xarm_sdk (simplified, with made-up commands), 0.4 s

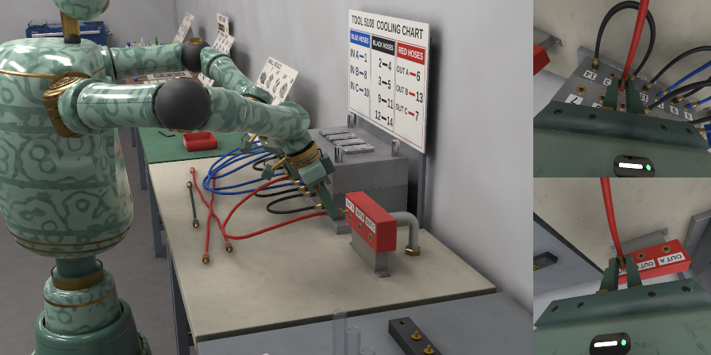R 556 -348 145, 42 -8 -90, 15 99 -2, 14. L 564 -31 127, 43 -9 -90, -12 98 -16, 14. Base. Camera 129 -1578 656, 22 92 -32, 97 -24 -4
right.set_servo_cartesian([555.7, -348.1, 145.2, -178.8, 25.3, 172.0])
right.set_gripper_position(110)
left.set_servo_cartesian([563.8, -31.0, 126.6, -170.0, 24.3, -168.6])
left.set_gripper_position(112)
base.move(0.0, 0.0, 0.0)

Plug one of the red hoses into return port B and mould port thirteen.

right.set_servo_cartesian([574.8, -316.7, 107.3, -179.1, 25.5, 179.5])
right.set_gripper_position(2)
left.set_servo_cartesian([579.9, -51.6, 78.9, -167.9, 24.4, -174.9])
left.set_gripper_position(2)
base.move(-0.2, 0.0, 0.0)
